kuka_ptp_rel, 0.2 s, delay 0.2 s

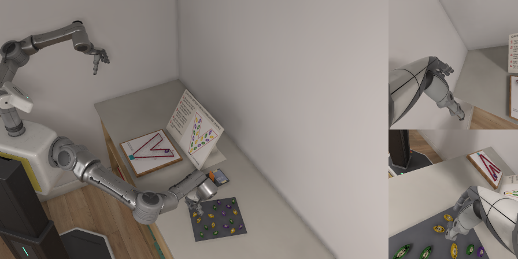R joints -39 76 18 89 109 -68 -89, 237 -721 37, -10 -18 -98, 47 86 -21, 19, tips 16 26 122, 17 75 123, 7 47 80, -11 44 71. L joints 109 34 -70 72 -103 87 -119, 672 -53 492, 0 0 -100, -100 0 0, 104, tips 9 10 133, 25 -112 135, 6 -113 135, -11 -113 131. Torso joints 772. Base. Camera -747 -995 1547, 70 20 -68, 29 -96 1

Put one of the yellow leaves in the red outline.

R: PTP_REL {A1 0.99, A2 -0.51, A3 -1.06, A4 -0.53, A5 -0.62, A6 0.12, A7 -0.53}
R: GRIP(8.9)
R: SET_thumb({thumb_x 0.4, thumb_y 2.6, thumb_z 0.0})
R: SET_index({index_x 0.0, index_y -2.5, index_z 0.0})
L: PTP_REL {A1 -0.01, A2 0.09, A3 0.02, A4 0.12, A5 0.01, A6 0.01, A7 0.05}
